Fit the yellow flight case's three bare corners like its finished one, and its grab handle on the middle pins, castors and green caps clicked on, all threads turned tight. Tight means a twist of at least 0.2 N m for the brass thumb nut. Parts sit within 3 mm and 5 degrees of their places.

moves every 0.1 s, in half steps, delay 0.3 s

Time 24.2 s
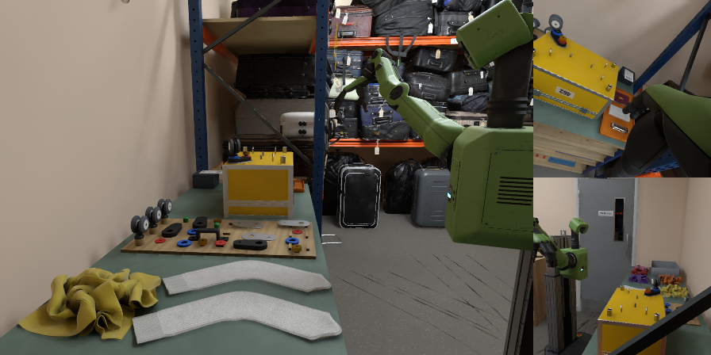C512 R589503600500600500406500533096t515488623i521606624m504606625r487607622e618495537

hold
Rm500498500
Ri498500500m500481499r500489501
Ri496500500m500456485r500458494
Ri495500500m502446462r502437467
Rm502461457r503451448
Ri498500500m502484470r502480459
Rr501497481
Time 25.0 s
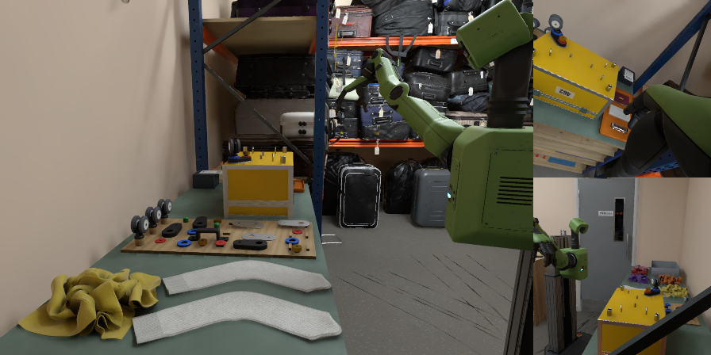C512 R589503600500600500406500533085t515488623i518605624m504571616r487575619e618495537

Rm500499494r500499493
Rt500501500i500499500m500500496r500500494
R492496497t500509501i500491501m500500497r500501496
R480492495503502496500t500514501i500488501
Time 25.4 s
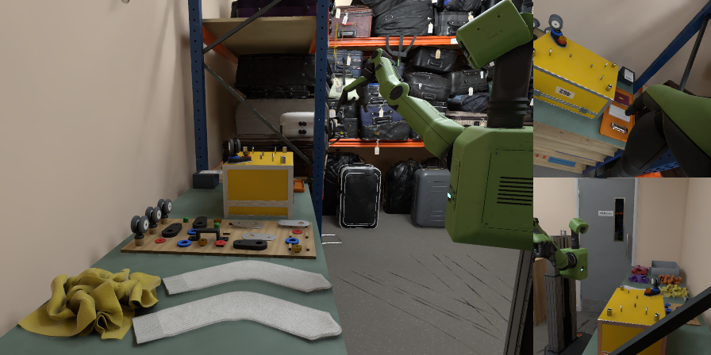C512 R589503600500600500406500533072t515488623i515605624m506544578r490540571e618495537

R455486489507504493500t500514499i500485495
R426480479509504491500t500512493i500486489
R409478471509504491500t500513485i500487483
R402484466511504492500t501510485i501489488
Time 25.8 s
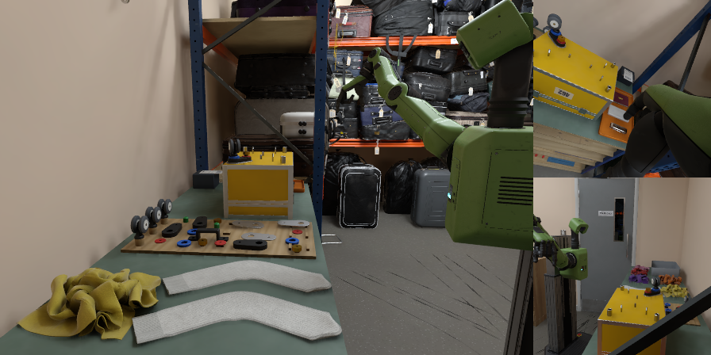C512 R587502600502600501406501534055t515499624i515594625m506544574r490540566e616494536

R400490463511502492500t501511489i501490494
R403498460509502493500t501511495i501491499
R403502456509502495500t501510498i501495500
R406508452508500497500t500502500i500497500
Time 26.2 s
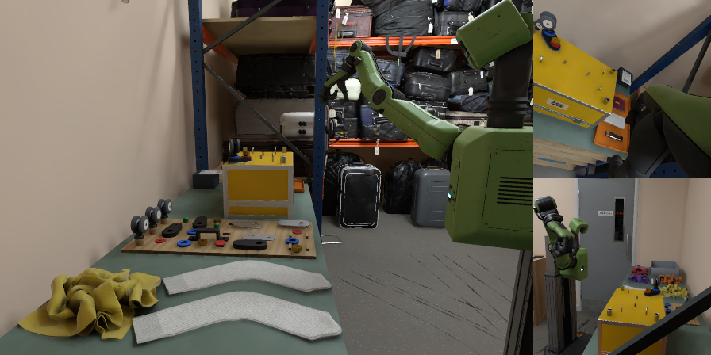C512 R567498594509599509407505537030t516515609i516576608m506544574r490540566e602496533

R408512450507498497500t500499500
R411518447504498499500t500499500
R413522445504498499500t500499500i500499500
R416526441504496499500t500506498i501493497m500500498r500500499
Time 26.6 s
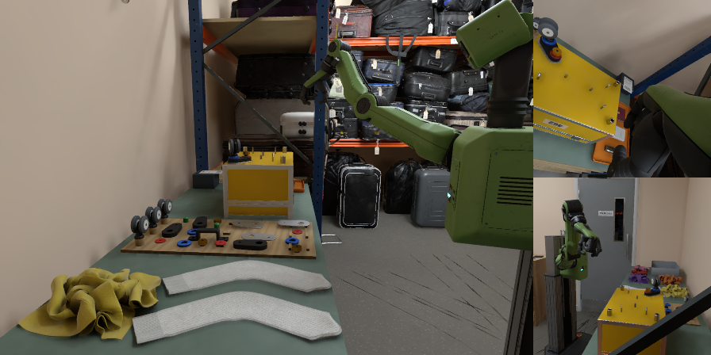C512 R546499584513598516408506538017t517524606i517569608m506544574r490540566e587502528

R420528440504496501500t500503500i500499500m501500500r500499500
R422532436502496500500t501507498i501494498m500500499r500500499
R427534435502496500500t500499501i499503501m500500501r500500501
R429538431500496502500
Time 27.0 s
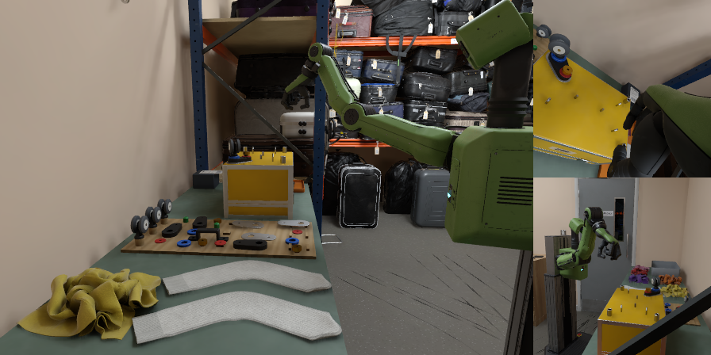C512 R527504572513597519407506536013t517526605i518565606m506544573r490540566e575509522

R433540430500496502500
R438540428498494502500
R440542425498494502500
R444544423497494504500
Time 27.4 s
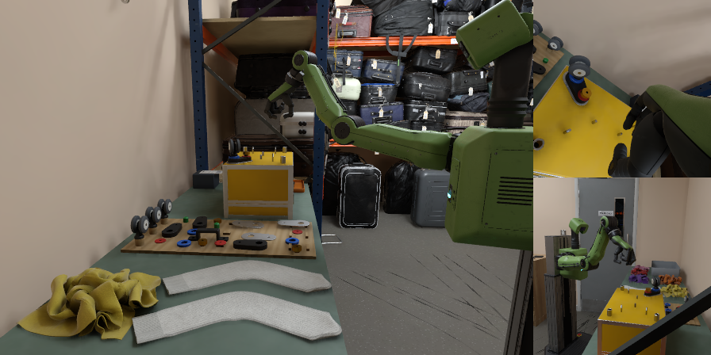C512 R512513557512597521406504533013t517527606i517567607m506544574r490540566e566519515

R449548422495494503500
R451548420493494503500
R455548417493496503500
R460548415491496505500
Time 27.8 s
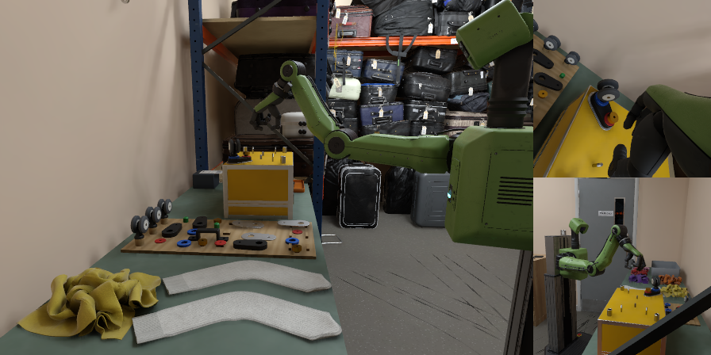C512 R499523541509598520404503529014t517526606i517568607m506544574r490540566e559529507

R466550412491494505500
R470548413489494505500
R475550409487494504500
R479548410487496504500
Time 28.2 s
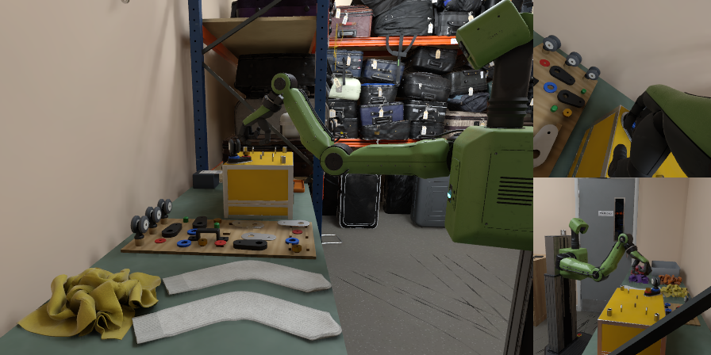C512 R489535521505599514403501524014t517526606i517568607m506544574r490540566e553543495

R483548409485496504500
R487548409485496504500
R491554420485496504500
R495564437488496502500
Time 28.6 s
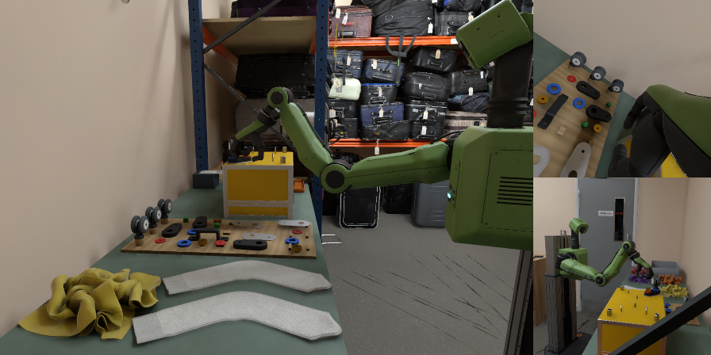C512 R485544504502600506402500521014t517526606i517568607m506544574r490540566e551551487

R498580459492498501500
R500594484496498501500
R501592496
R500580498
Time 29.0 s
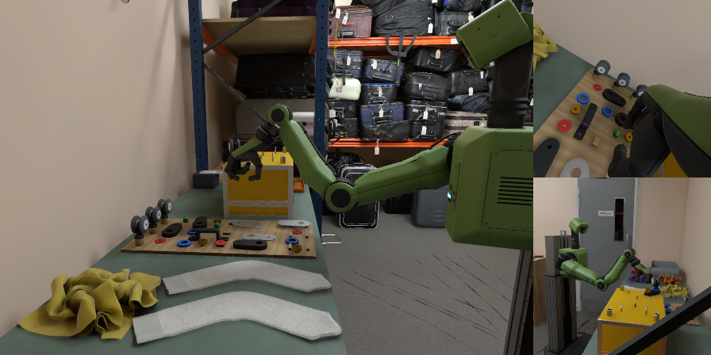C512 R483557488499600496402500519014t517526606i517568607m506544574r490540566e552562477

R500558498
R502532500
R502512500500500500500
R500504500
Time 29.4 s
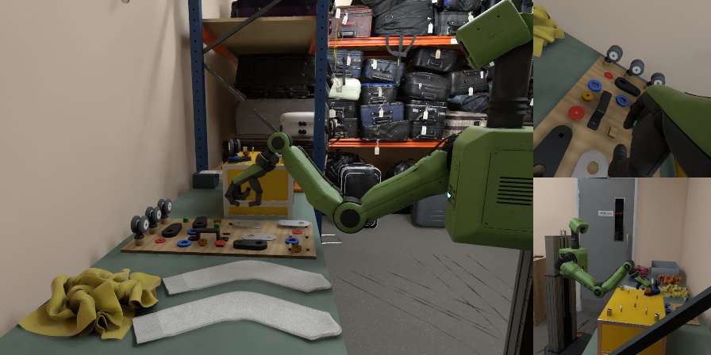C512 R483576487499600495402500518014t517526606i517568607m506544574r490540566e558576473

hold
R500500500
hold
hold
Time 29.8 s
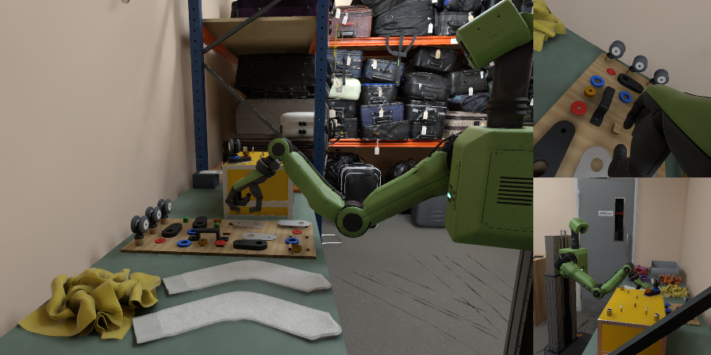C512 R483579487499600495402500518014t517526606i517568607m506544574r490540566e560579473

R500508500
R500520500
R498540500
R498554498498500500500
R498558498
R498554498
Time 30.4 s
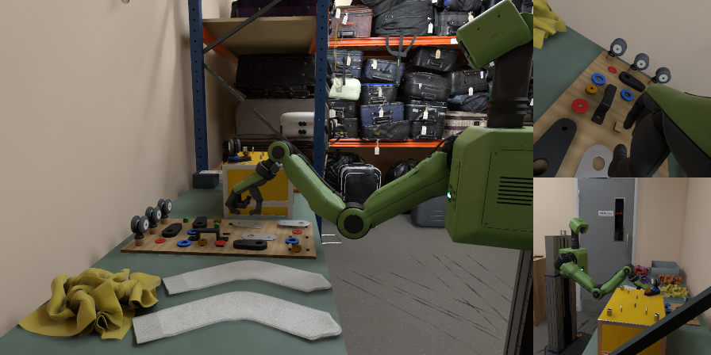C512 R483583487499600495402500518014t517526606i517568607m506544574r490540566e562581472

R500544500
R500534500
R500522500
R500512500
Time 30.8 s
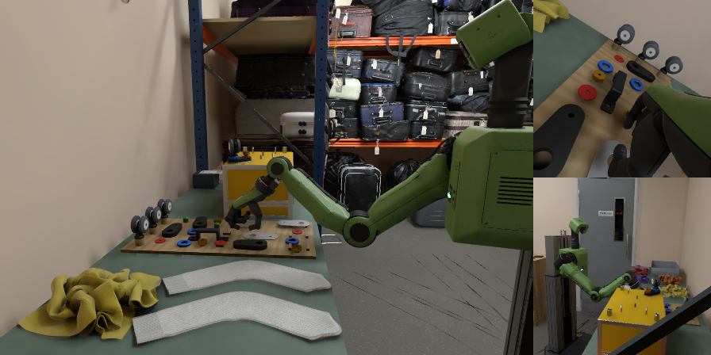C512 R483594487499600494402500518014t517526606i517568607m506544574r490540566e565585471

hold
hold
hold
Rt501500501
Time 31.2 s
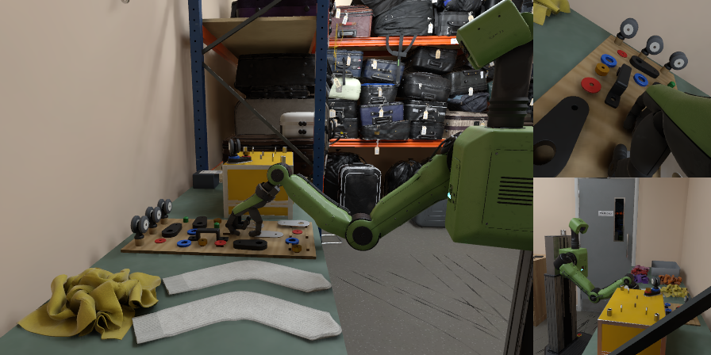C512 R483597487499600494402500518014t517526606i517568607m506544574r490540566e567587470

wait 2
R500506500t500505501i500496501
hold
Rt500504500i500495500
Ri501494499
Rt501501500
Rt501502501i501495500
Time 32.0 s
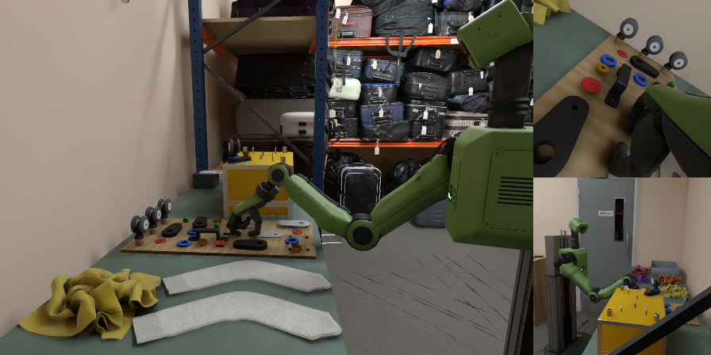C512 R483597487499600494402500518009t517530606i517564608m506544574r490540566e567587470

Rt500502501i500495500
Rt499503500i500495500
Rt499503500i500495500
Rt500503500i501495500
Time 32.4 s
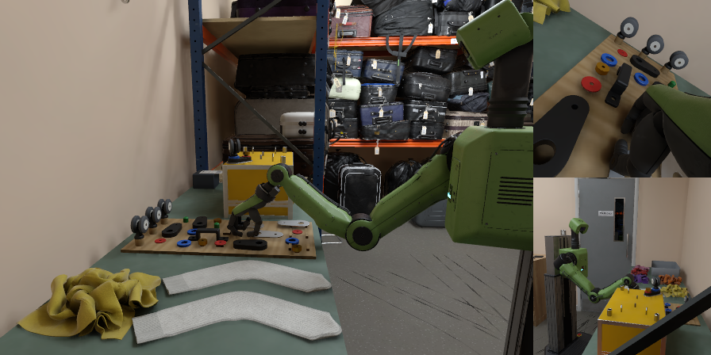C512 R483598487499600494402500518003t518533606i519558608m506544574r490540566e567588470

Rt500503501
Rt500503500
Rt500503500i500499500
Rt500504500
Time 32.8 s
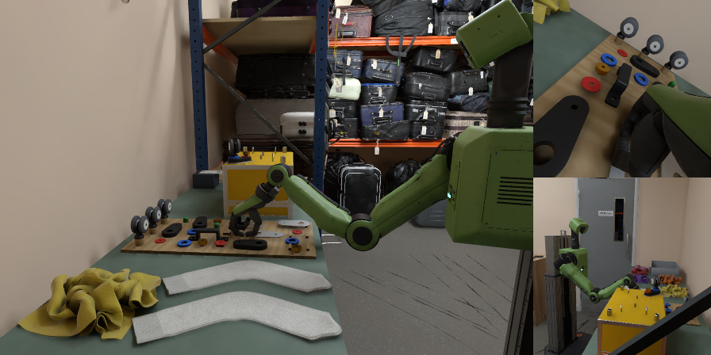C512 R482598487499600494402500518000t517536606i519553608m506543574r490540566e567588470

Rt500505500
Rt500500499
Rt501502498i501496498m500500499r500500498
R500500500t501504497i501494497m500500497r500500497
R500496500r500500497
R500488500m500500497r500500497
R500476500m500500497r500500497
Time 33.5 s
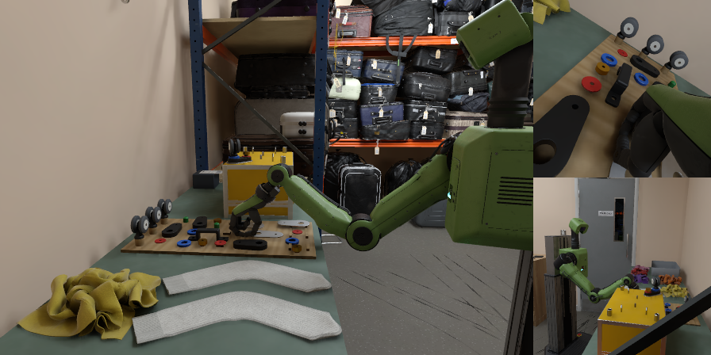C512 R483598487499600494402500518000t517539606i520551608m506544574r490540566e567588470

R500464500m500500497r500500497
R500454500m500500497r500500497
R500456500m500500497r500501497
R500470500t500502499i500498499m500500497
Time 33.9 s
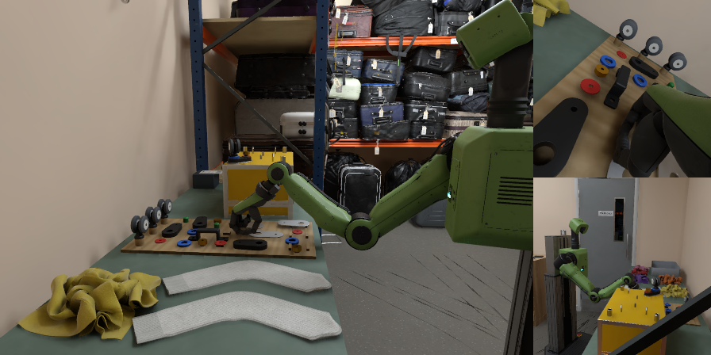C512 R483595487499600494402500518000t518540606i520550607m506544569r490540561e565586471

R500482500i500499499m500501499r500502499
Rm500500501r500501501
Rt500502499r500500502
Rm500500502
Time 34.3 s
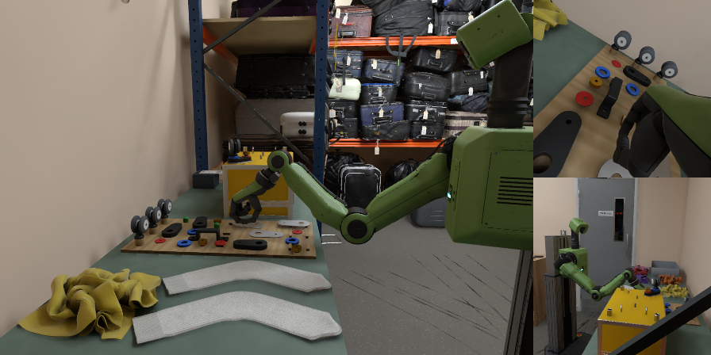C512 R483587487499600494402500518000t517539606i520550607m507544566r490541558e563583471

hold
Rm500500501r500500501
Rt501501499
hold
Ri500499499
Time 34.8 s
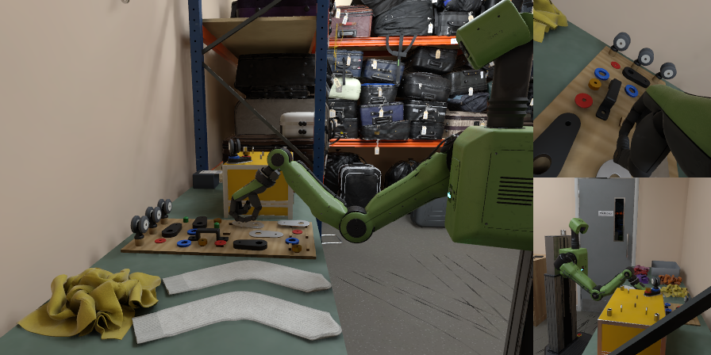C512 R483586487499600494402500518000t517539606i519551608m507544568r490542560e563582472

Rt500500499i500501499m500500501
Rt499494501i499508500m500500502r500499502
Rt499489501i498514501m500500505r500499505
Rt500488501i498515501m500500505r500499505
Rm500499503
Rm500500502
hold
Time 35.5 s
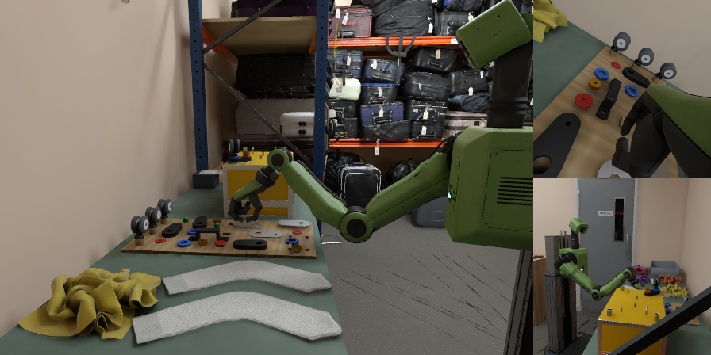C512 R483586487499600494402500518003t517534606i518559607m507544570r490541563e563582472

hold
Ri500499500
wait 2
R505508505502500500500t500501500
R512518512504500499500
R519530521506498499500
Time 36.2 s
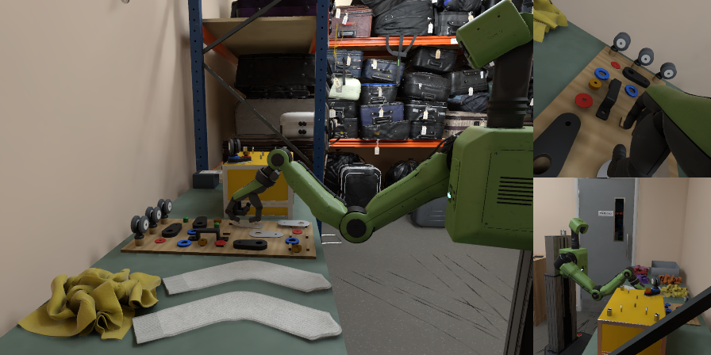C512 R483586487499600494402500518015t517526607i517568608m507544574r490540566e563582472

R523540524508498499500
R520540517506498499500
R511534510
R503524505502500500500
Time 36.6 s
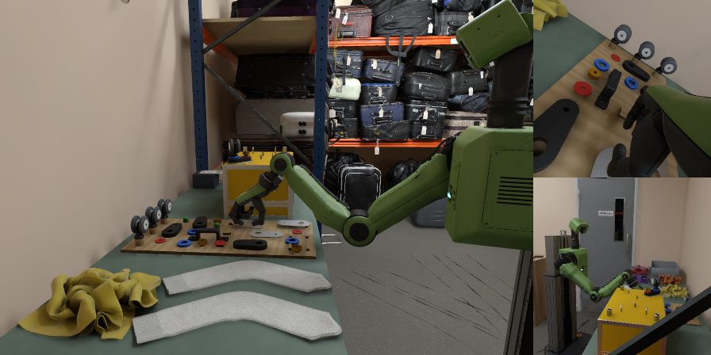C512 R486592491500600499401500517014t518527607i517567608m507544574r490540566e567587473

R502516502
hold
hold
Rt499499500
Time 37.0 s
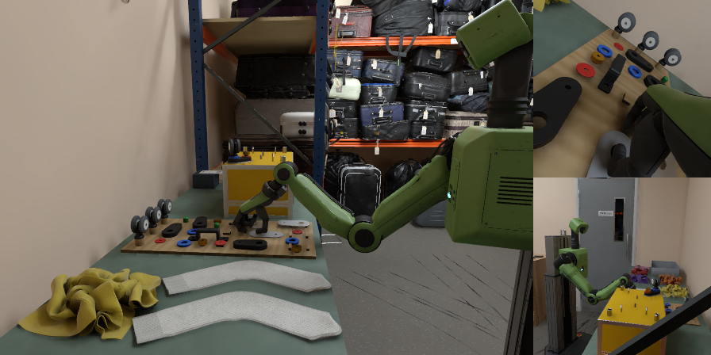C512 R488598492500600500401500516014t518527607i517567608m507544574r490540566e569590473

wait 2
Rt500504500i501495500
hold
Ri500495500
Rt500502500i500495500
Rt500497500i500495500
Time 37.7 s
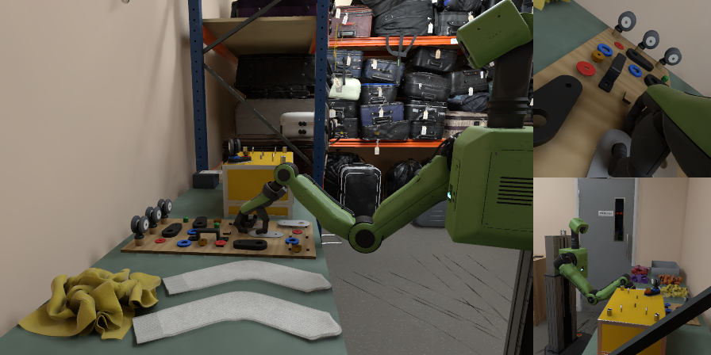C512 R488598492500600500401500517011t517528606i518565608m507544574r490540566e570590473

Rt500498500i500499500
Rt500501499i500498499m500500499r500500499
Rt501506498i501496498m500500497r500500497
hold
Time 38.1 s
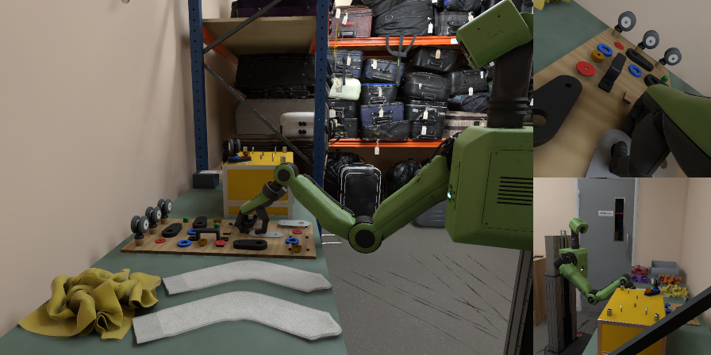C512 R488598492500600500401500517008t517529606i518560608m507544574r490540566e570590473

Rm500500497r500500497
Rt500504498m500500497r500500497
Rm500500497
Rm500500497r500500497
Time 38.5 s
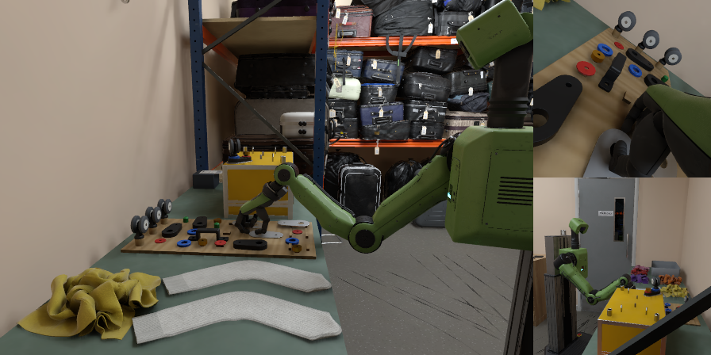C512 R488598492500600500401500517006t518531606i518561608m507544572r490540563e570590473

hold
Rt499503498m500500497r500501497
hold
R498498500m500500497r500501498
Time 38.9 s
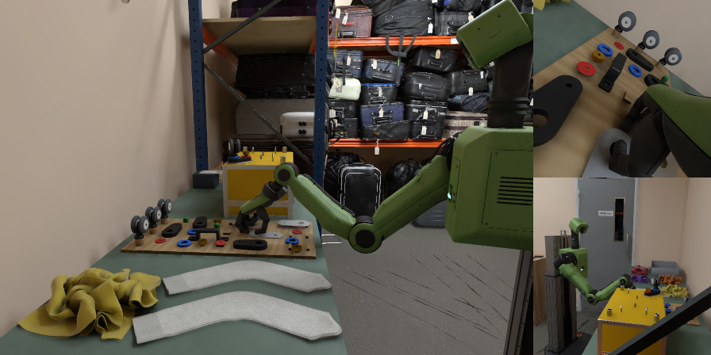C512 R488598492500600500401500517006t518531606i518561608m507544568r490540560e570590473

R498490500
R500478500m500501498r500501499
R500464500t499501499i500496498m500501500r500501500
R500454500t499500499m500500502r500500502
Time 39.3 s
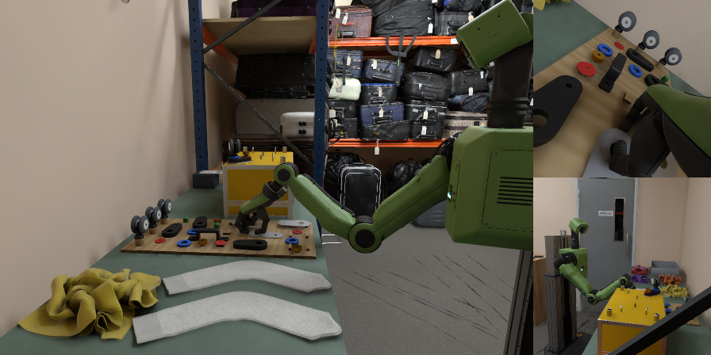C512 R488598492500600500401500516006t518531607i518561608m507544564r490542557e570590473

R500454500m500500503r500499503
R500468500m500499503
R500482500
hold
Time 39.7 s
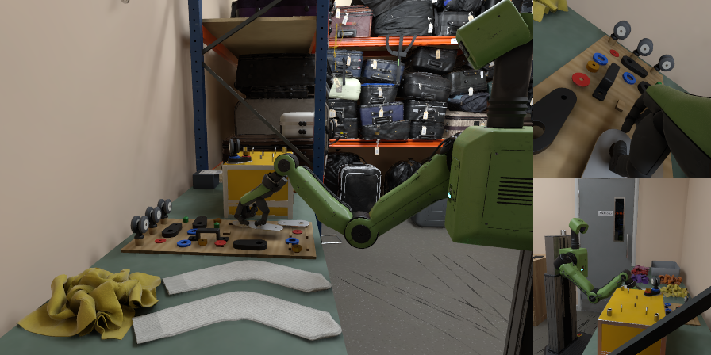C512 R488590492499600500401499517007t518530607i518560608m507544565r490542558e567587474

hold
hold
Rt499502498i500498499m500500501r500500501
hold
hold
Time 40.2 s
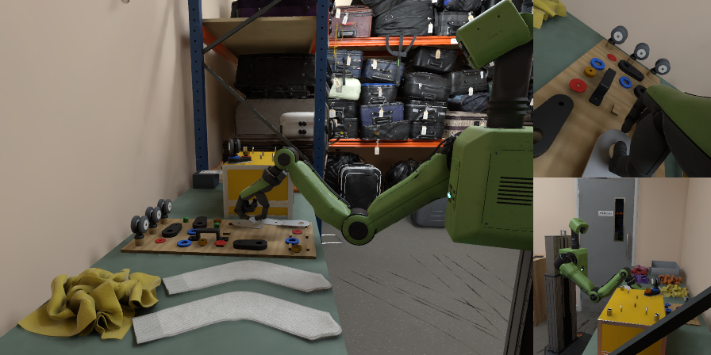C512 R488586492500600500401500517007t518530607i518560607m507543567r490541559e565585474

R500496500
R500488500e498488500
R500478500e500476500
R500468500e500466500
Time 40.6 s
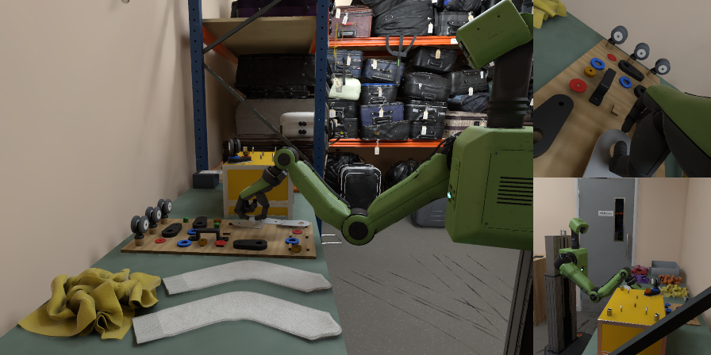C512 R488586492500600500401500516007t518530607i518561607m507543568r490541560e565585474

R500460498e498460500
R500450500e496454501
R500446500e496452501
R500454500e498454502
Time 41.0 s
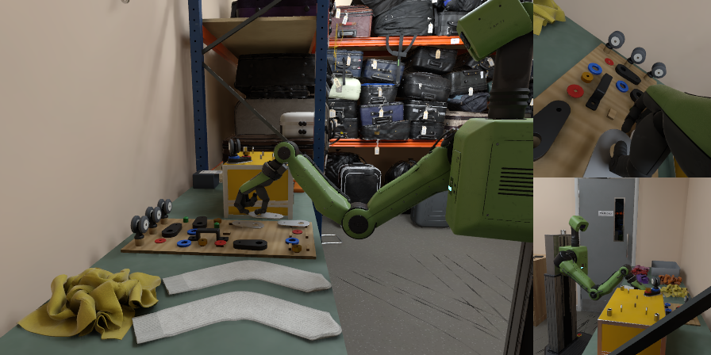C512 R488581492500600500401500517007t518530607i518561608m507543568r490541560e565580474

R500460500e500458500
R500460500e500458500
R500458500e500458500
R500458498e500458500
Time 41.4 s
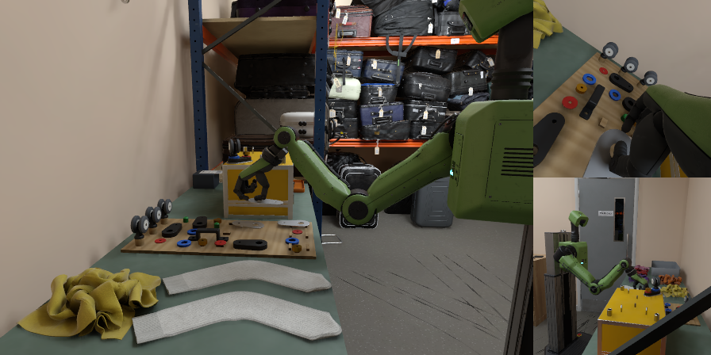C512 R488569492500600500401500517007t518530607i518561608m507543568r490541560e565568474

R500458498e498458500
R500460500e500460500
R500460500e500458500
R500460500e500458500
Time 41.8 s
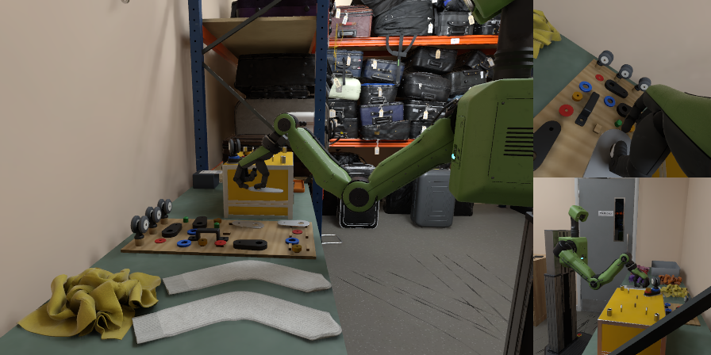C512 R488561492500600500401500516007t518530607i518561608m507543568r490541560e565561474

R500456500e498458500
R500458500e498460500
R500464500e500462500
R500464500e500462500
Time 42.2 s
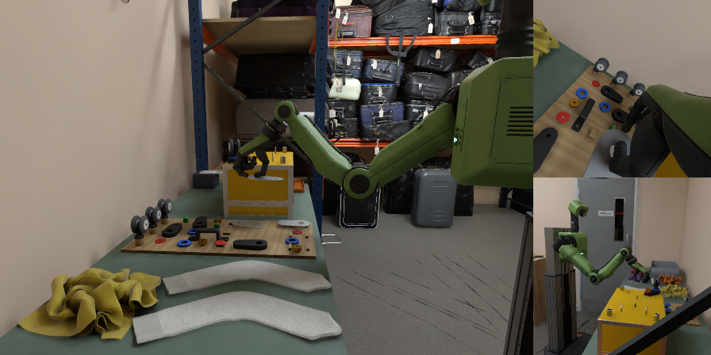C512 R488552492500600500401500516007t518530607i518561608m507543568r490541560e565552474

R500462500e500462500
R500462500e500462500
R500468498e502464498
R500478498e506472499
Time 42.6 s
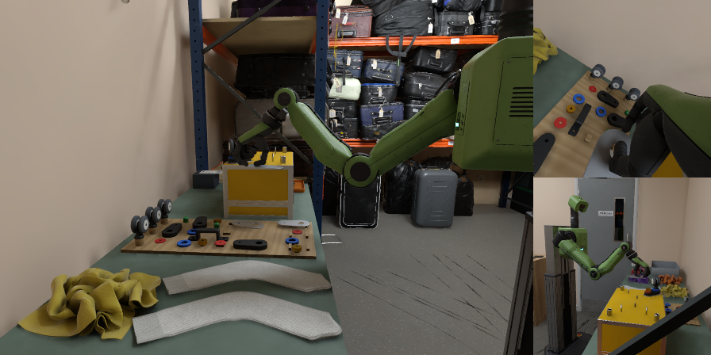C512 R488542492500600500401500516007t518530607i518561608m507543568r490541560e564542474

hold
R500498500
hold
hold
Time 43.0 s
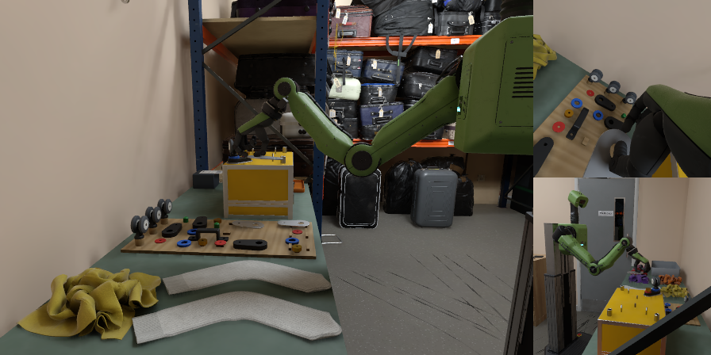C512 R488537492500600500401500516007t518530607i518561608m507543568r490541560e565536474

hold
B500500503
B500500513
B500500530
B500500547
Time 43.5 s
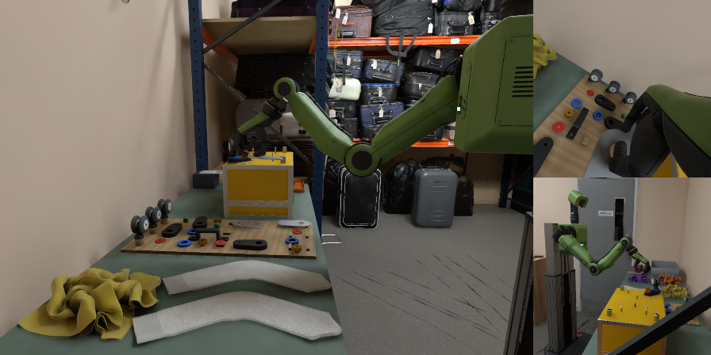C512 R488538492500600500401500516007t518530607i518561608m507543568r490541560e565536474

R499500496 B500500559
R499500496 B500500565
B500500566
R500498500 B500500563
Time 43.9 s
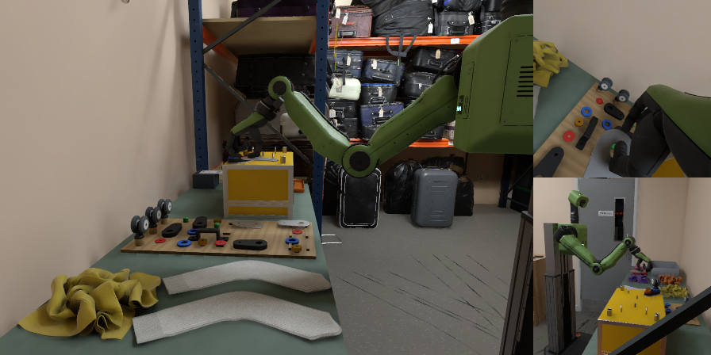C512 R482537480500600500400500508007t518530607i518561608m507543568r490541560e561536468

B500500554
B500500542
B500500525
R502498502500500500500
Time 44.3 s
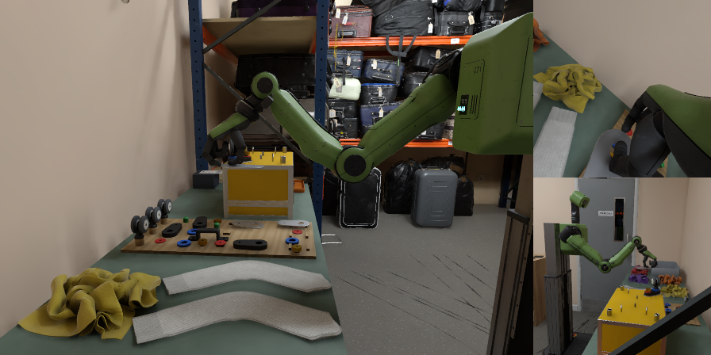C512 R472538449500600500401500489007t518530607i518561608m507543568r490541560e551536453

R503498505
hold
hold
hold
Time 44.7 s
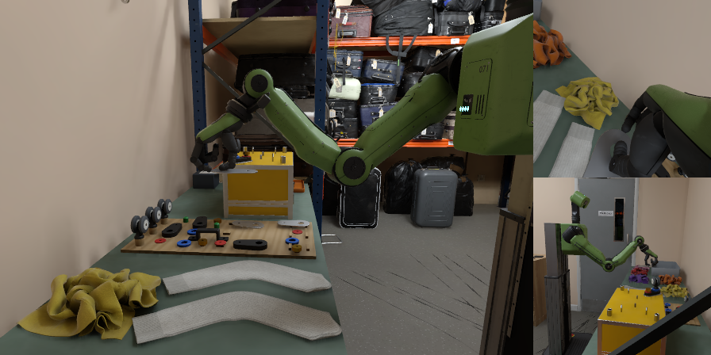C512 R470537435500600500402500480007t518530607i518561608m507543568r490541560e548536446

R498500512500504500500
R497502532500510498500
R495504560501520496500
R494504584501530494500
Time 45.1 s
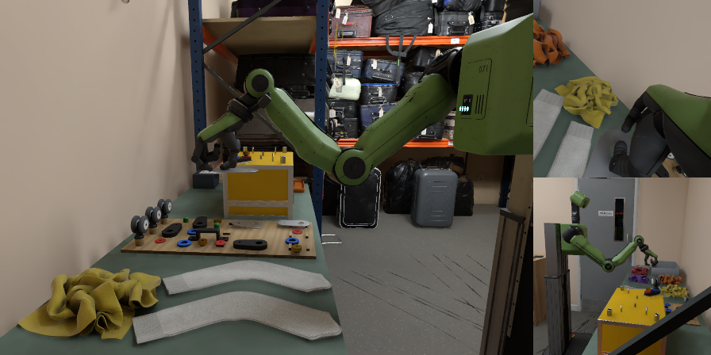C512 R470537436500600500402500480007t518530607i518561608m507543568r490541560e549536446

R496502598501536496500
R499500605501538496500
R501498605501538496500
R503494607502538498500
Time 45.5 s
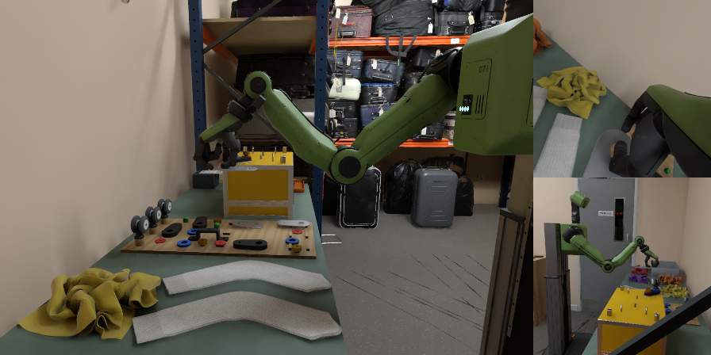C512 R469538450503600500400503498007t518530607i518561608m507543568r490541560e548536458

R507490608502538500500
R511488607502536500500
R515484605502536500500
R517482604502538502500
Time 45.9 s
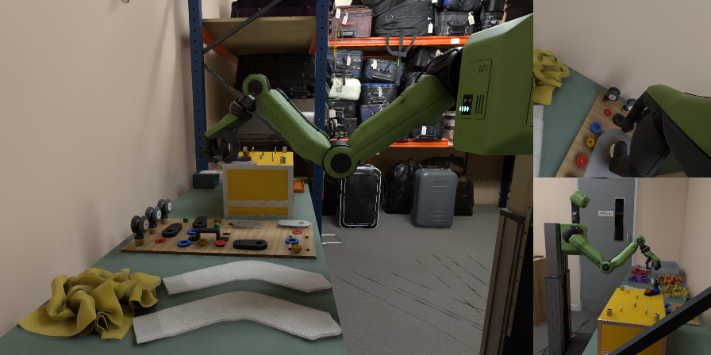C512 R469538470505600499403505523007t518530607i518561608m507543568r490541560e548534468

R520480602501538504500
R522478600501538504500
R526474601503538505500
R530472599503536507500
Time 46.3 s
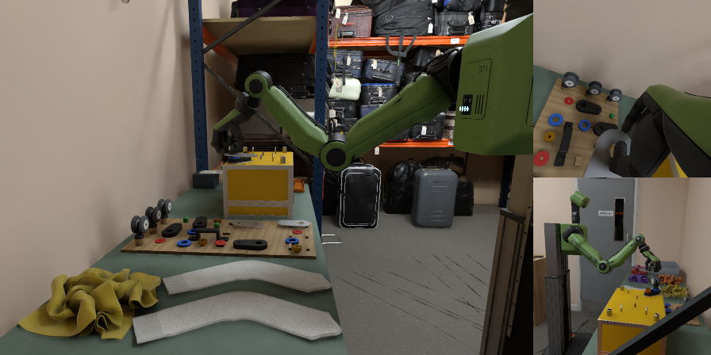C512 R473534495503600499415503553007t518530607i518561608m507543568r490541560e550531485

R532470598503536507500
R535468596503536507500
R537464592503536508500
R539464591503536510500
